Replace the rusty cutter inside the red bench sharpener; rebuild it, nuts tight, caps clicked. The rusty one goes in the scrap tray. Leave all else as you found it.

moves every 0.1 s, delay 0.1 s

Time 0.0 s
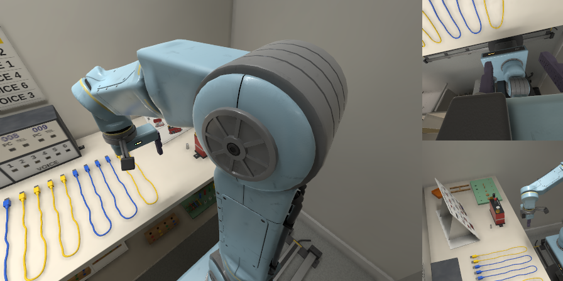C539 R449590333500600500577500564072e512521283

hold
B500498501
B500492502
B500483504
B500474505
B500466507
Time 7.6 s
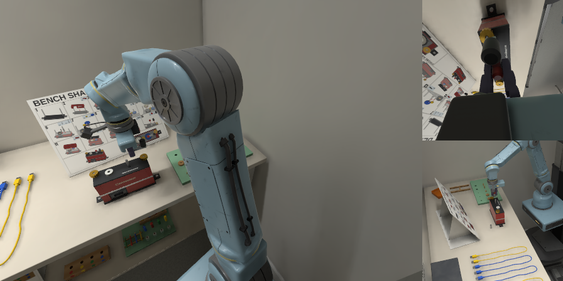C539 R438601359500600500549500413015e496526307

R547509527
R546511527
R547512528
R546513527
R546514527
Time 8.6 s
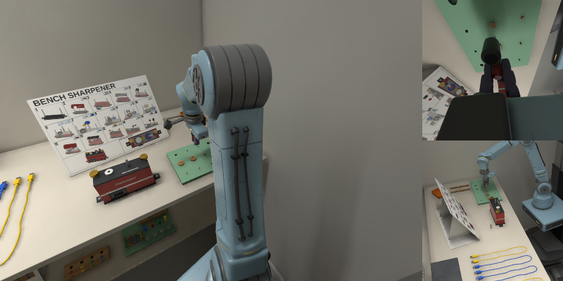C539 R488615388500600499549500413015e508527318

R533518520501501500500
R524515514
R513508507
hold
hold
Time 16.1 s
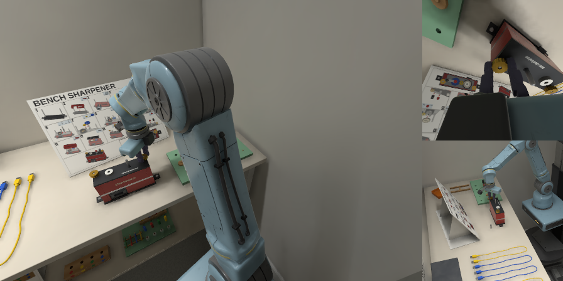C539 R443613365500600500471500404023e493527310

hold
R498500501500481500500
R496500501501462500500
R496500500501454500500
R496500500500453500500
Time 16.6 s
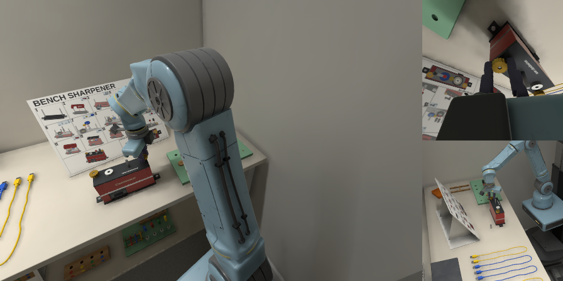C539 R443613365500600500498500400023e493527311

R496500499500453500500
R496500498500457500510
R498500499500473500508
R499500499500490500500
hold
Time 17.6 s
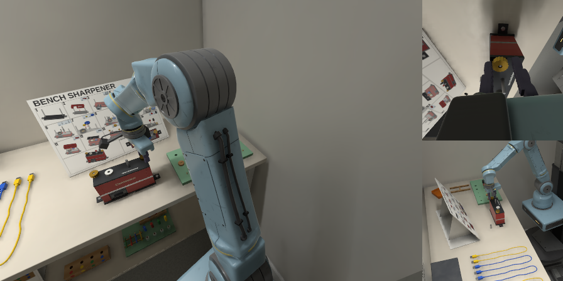C539 R440612365500600500568500427031e494528313

R499499485
R506500482
R514500485
R517500492
R516500500
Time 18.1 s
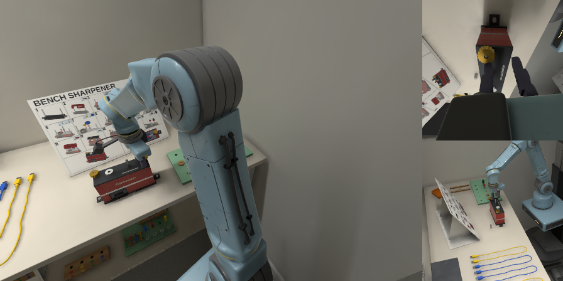C539 R441611358499600500569500427031e496526308

R517500508
R515500514
R511500516
R503500516
R495500517
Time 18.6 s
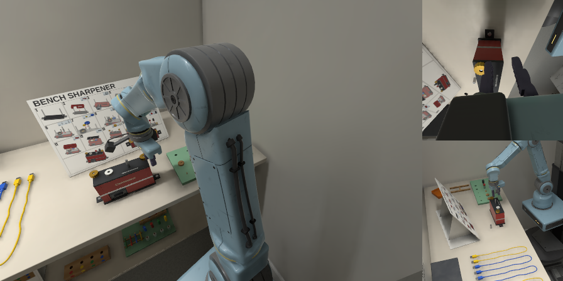C539 R448611360500600499568500427031e499525307

R488500514
R486501509
R484501501
R484500492
R485500486
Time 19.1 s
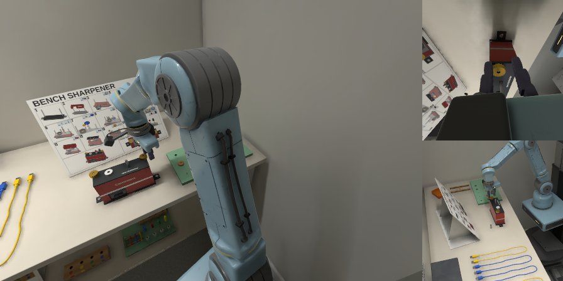C539 R443611366500600500568500427031e495527312

R489500484
R497501483
R506501482
R514501486
R516500492
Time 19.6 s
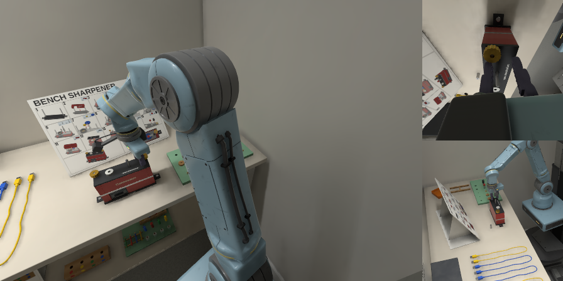C539 R439611359500600500569500427031e495526309

R516500500
R517500508
R515500514
R510500516
R503500516
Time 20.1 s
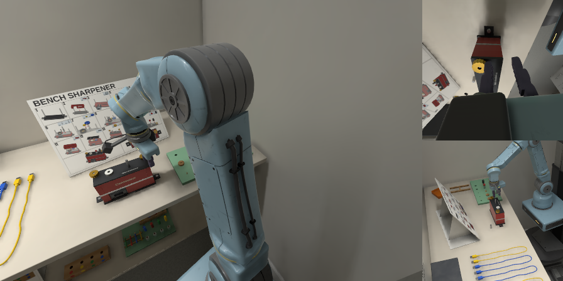C539 R447611359500600499568500427031e499525306

R495500517
R488500514
R486501509
R484501501e496504508
R484501492
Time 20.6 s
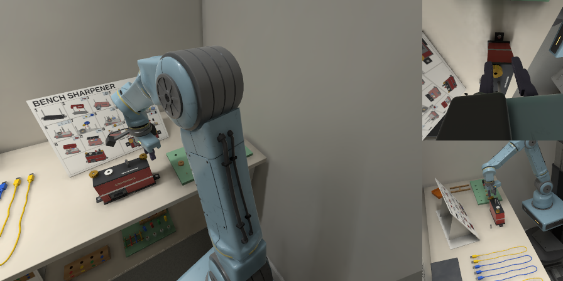C539 R445611366500600500568500427031e496527311

R486501486
R489500484
R498500483
R506500482
R514500486
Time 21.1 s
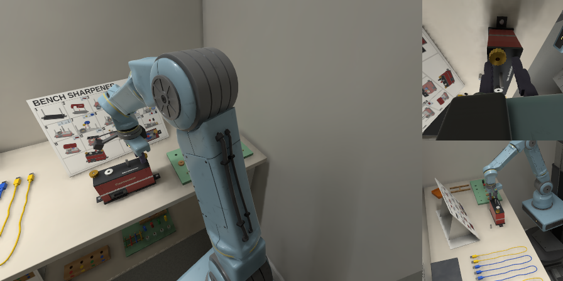C539 R439611361500600501569501427031e495527310

R516500492
R516500500
R517500508
R514501514
R510501516
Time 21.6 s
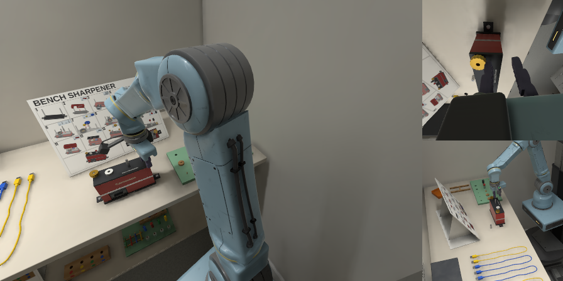C539 R445611358500600499568500427031e499525306

R503501517
R495501516
R489500512
R487500508
R485500500
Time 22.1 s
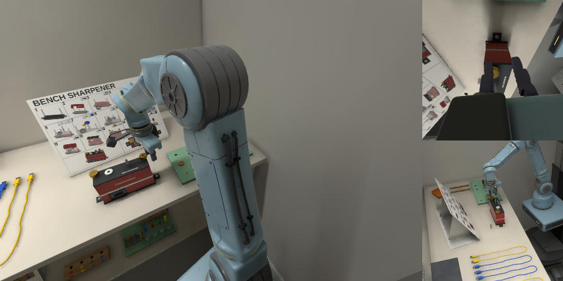C539 R446611365500600500568500427031e497526311

R485500493
R491500492
hold
hold
hold
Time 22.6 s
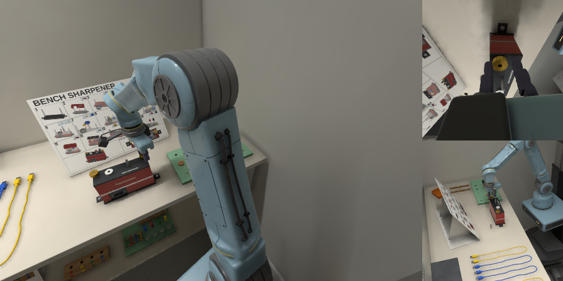C539 R441611365500600500568500427031e495527312

R500503499
R500505500500500500486
R500504500
hold
hold
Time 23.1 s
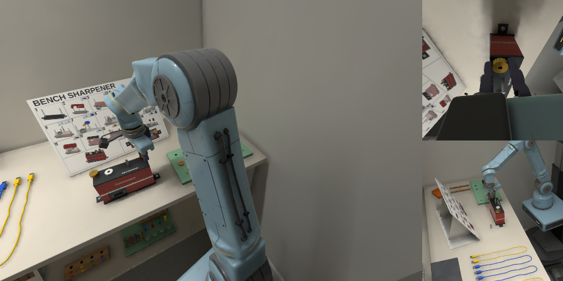C539 R441612365500600500568500427024e494528312

hold
R500500500500500500491
R500500500500499500500
R499499499500492500500
R499498499500484500500
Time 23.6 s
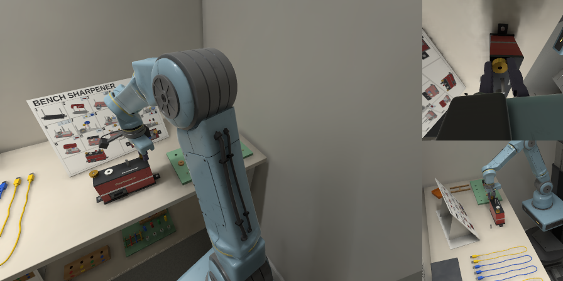C539 R441612365500600500569500427023e494528313

R499498498500481500500
R499498498500481500500
R499498499500481500500
R499498499500482500500
R499499499500489500500
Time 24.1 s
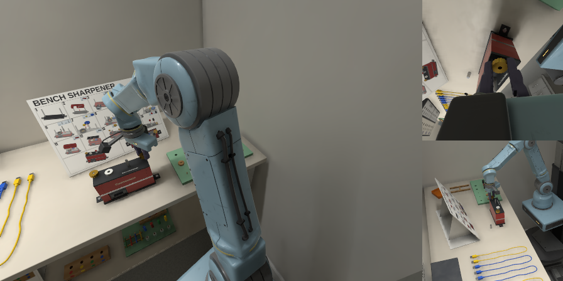C539 R440611364500600500589500454023e495528313

hold
hold
hold
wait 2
R500494500
R501489502
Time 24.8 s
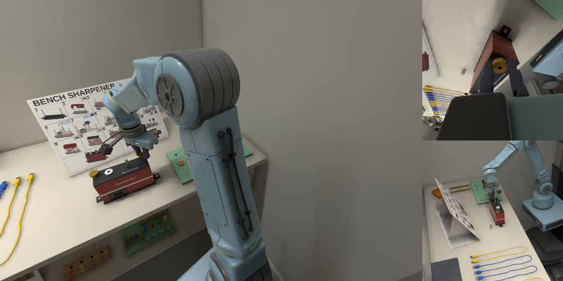C539 R440610364500600500593500462023e495527313

R503492516500505500500
R506501532500510500500
R507517540500513500500
R507531538500514500500
R505543532500514500500
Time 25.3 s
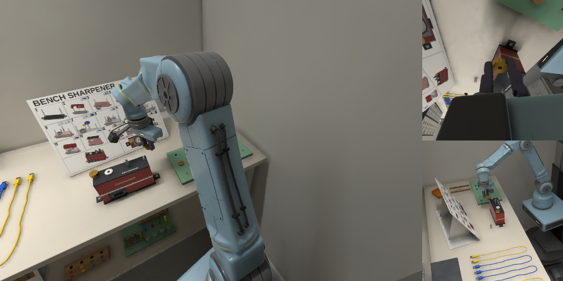C539 R442612377500600500586500449023e494530319

R504547525500514500500e490517530
R503544517501513500500
R503539512501511500500
R501526504
R500515501500502500500
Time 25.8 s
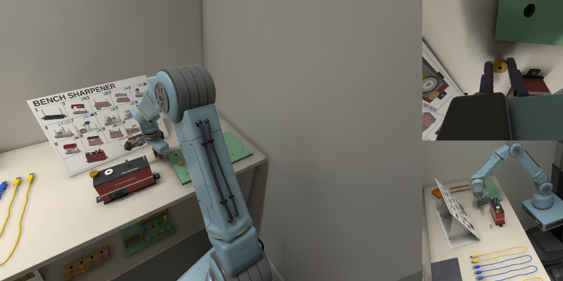C539 R444635388500600500572500431023e488539333

R500506500
hold
hold
hold
R500500500500500500510
R500500500500500500508
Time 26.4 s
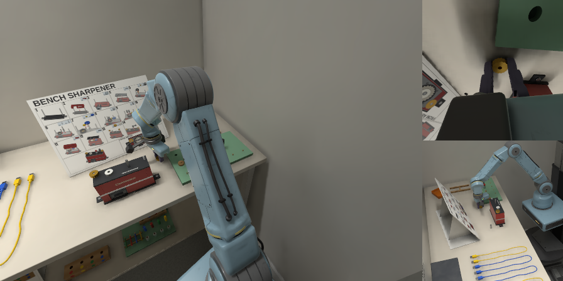C539 R444638388500600500572500430023e487540335

hold
hold
R499498500
R498494501
R498491502
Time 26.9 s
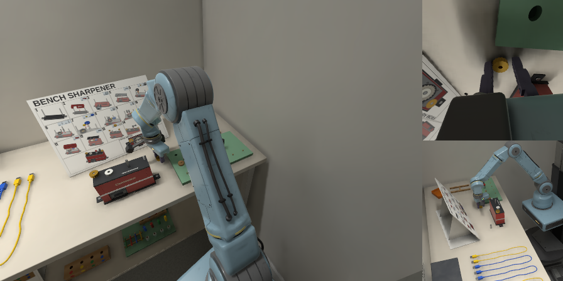C539 R444637388500600500572500430031e487540335

R499491501
R499485498500494500500
R496471495500483500500
R491462489500474500500
R484460480500469500500
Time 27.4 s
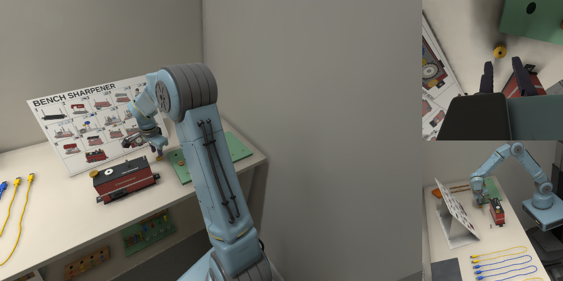C539 R443627387500600500582500443031e489538332

R477464472500467500500
R472470466500467500500
R470477463500467500500
R469483461500467500500
R468487460500467500500
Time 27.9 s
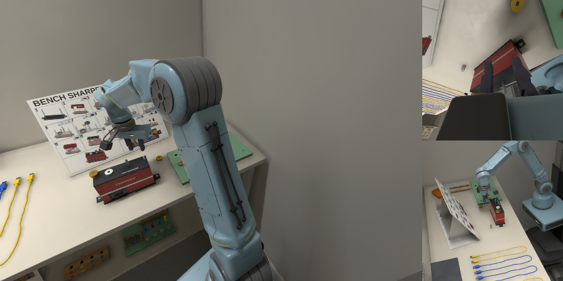C539 R429610370500600500600500502031e490533322

R467491460500467500500e492500495
R466494459500473500500e489502496
R466497459500483500500e485503495
R471500463500492500500
R478504472
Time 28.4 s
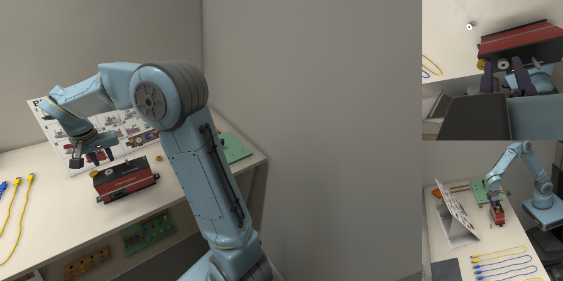C539 R411606348500600500588500547031e484533318

R486505483
R494502493
hold
hold
hold
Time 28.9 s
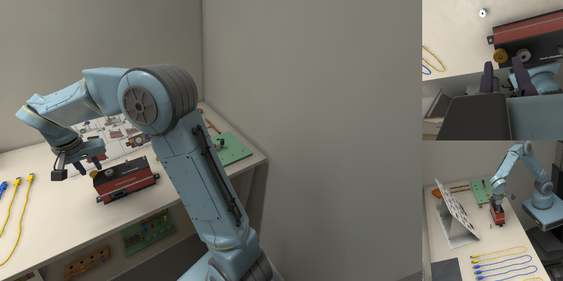C539 R406608342500600500588500547031e480534317

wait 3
R500505501
R499510502
R499512501
R500511500
R501507501
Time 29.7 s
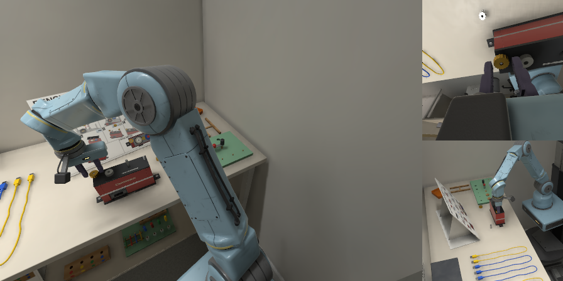C539 R405612342500600500588500547031e479534318

R502505502
hold
hold
R501500500500500500486
hold
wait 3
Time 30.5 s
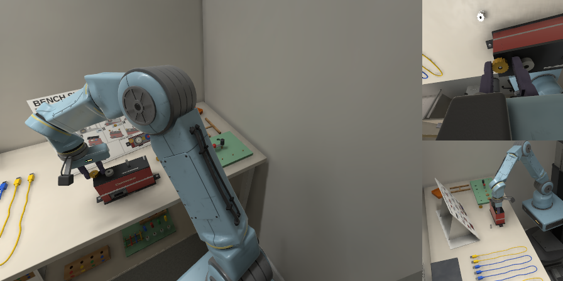C539 R406613343500600500588500547031e479535318

hold
hold
hold
R500500500
R500500500500500500492
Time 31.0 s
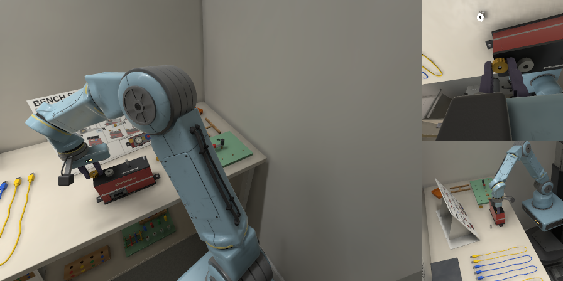C539 R406613343500600500588500547023e479535318

hold
hold
hold
hold
R501500499500481500500
R502500497500461500500
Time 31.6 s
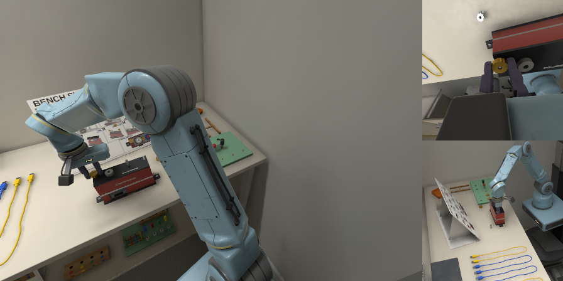C539 R406613343500600500586500550023e479535318

R503500497500454500500
R504500498500453500500
R504500499501453500500
R504500499501457500510e507502510
R503500500501473500508
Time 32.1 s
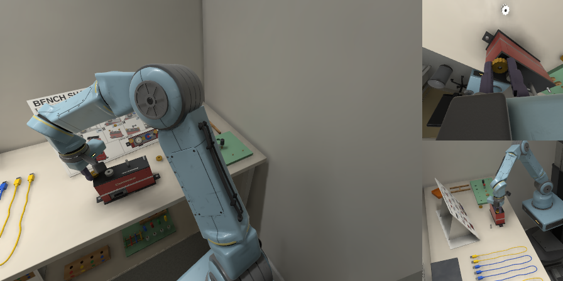C539 R408613341500600500518500598023e482535322

hold
hold
R500499501
R500497501
R501494500
R507494502
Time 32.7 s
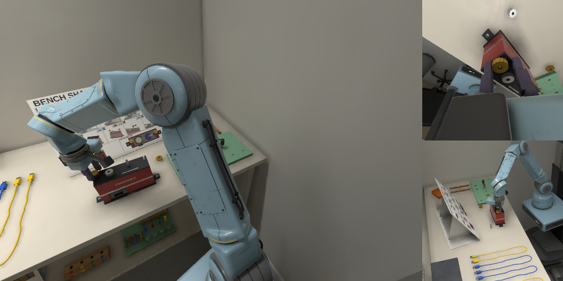C539 R409613341500600500503500600031e484535324

R512497505
R512499510
R508499517
R502499521
R494499519
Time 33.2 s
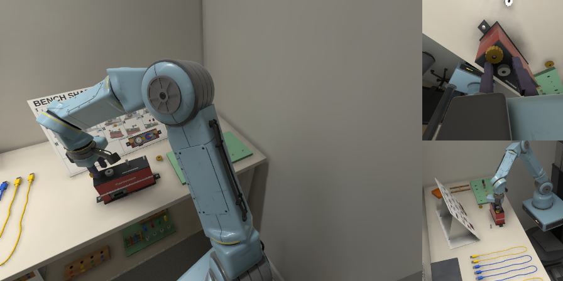C539 R413612344500600499503501600031e487534323

R489500511
R483500506
R481500500
R483501496
R488500490
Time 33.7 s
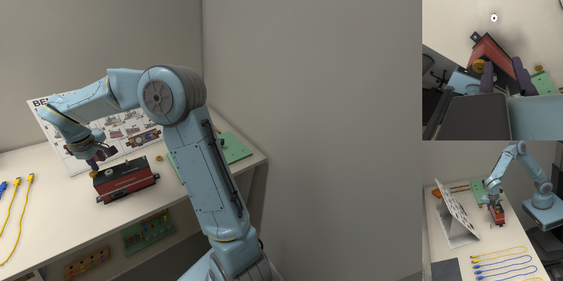C539 R408611350500600500503500600031e483537327

R492500485
R499501482
R504501482
R511501487499500499500
R518500494
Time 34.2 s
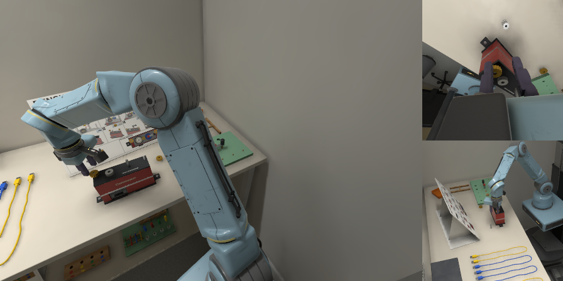C539 R404611343499600501503499600031e481537325

R520500500
R518500504
R513500510
R508500517
R502500522
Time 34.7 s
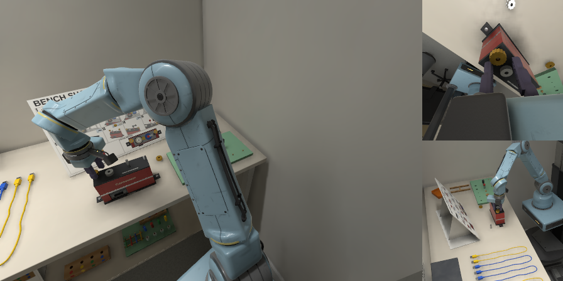C539 R412611342500600499502501600031e487533322

R495500521
R489501511
R484501506
R481501500
R483500497
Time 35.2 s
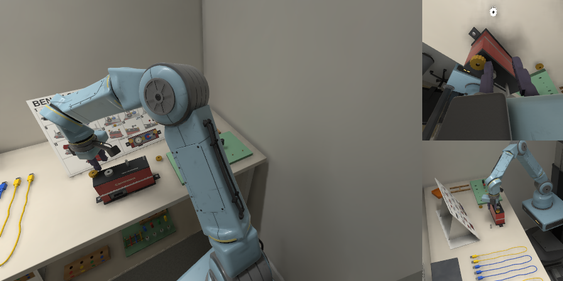C539 R410611349500600500503500600031e484536326

R487500490
R492500485
R499500482
R504500483
R512500487
